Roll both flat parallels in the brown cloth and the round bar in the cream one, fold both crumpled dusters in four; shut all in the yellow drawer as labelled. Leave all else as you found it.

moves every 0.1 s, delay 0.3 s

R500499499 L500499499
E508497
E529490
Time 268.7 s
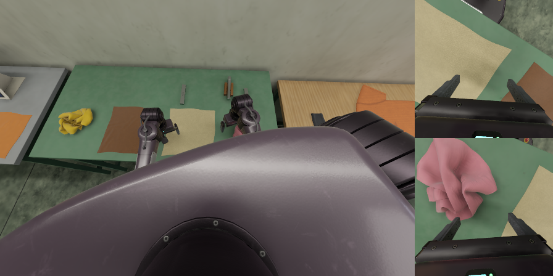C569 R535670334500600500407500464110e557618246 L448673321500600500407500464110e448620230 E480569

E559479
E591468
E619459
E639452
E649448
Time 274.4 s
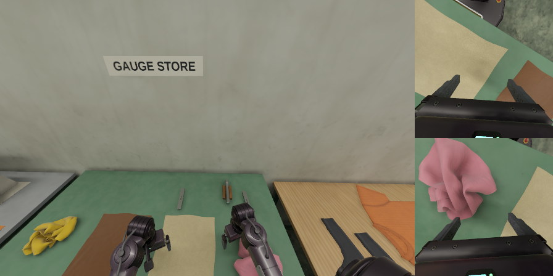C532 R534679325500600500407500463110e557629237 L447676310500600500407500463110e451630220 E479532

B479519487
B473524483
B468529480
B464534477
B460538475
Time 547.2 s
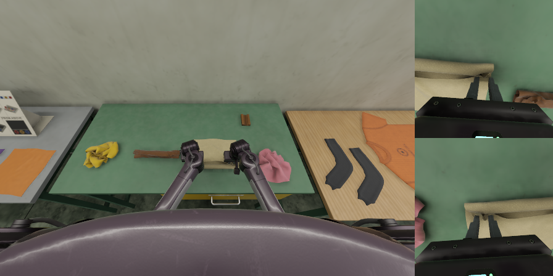C556 R536684335500599514400500498020e562623241 L483685335500599514400500499020e457622245 E500556

hold
hold
hold
hold
hold
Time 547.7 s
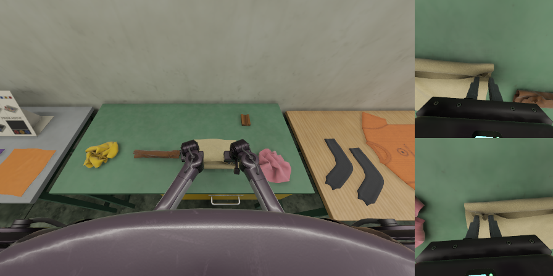C556 R536684336500599514400500498020e562623241 L483685335500599514400500499020e457622245 E500556

hold
hold
hold
hold
hold
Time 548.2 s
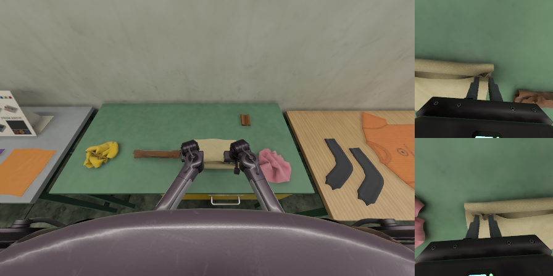C556 R536684335500599514400500498020e562623241 L483685335500599514400500499020e457622245 E500556

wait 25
R500498499 L500498499
R500493500501500500500 L499494500
R500487501 L498488502501500500500
R500484502502500500500 L497484502502500500500
R499484502503500500518 L495483502503500500500
R495489499501500500500 L491484500504500500500
R490495495498500500536 L486487497504500500504
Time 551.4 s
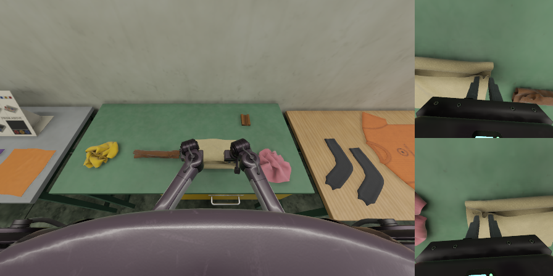C556 R536681336500599515400500498020e562623241 L482681336500599515400500499020e454622246 E500556

R483498492497500500500 L479488493505500500500
R476498490497500500540 L473488491507500500505
R471498489497500500536 L470489490508500500500
R469498488497500500539 L469490489507500500500
R470499487497500500500 L471492489506500500500
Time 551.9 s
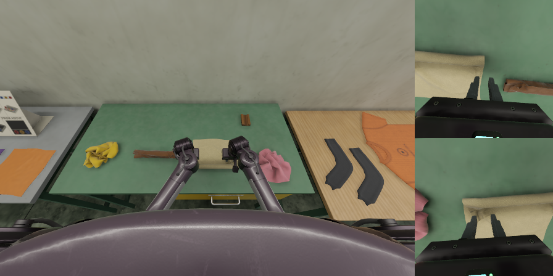C556 R529677334500599513400500498053e561623241 L473673334500597525400500499025e448623238 E500556

R473499488497500500529 L474493491506500500505
R479499491496500500500 L481495493505500501500
R485500492496500500500 L488497495503499501500
R491502494497500500500 L493498497
R495502495497500500500
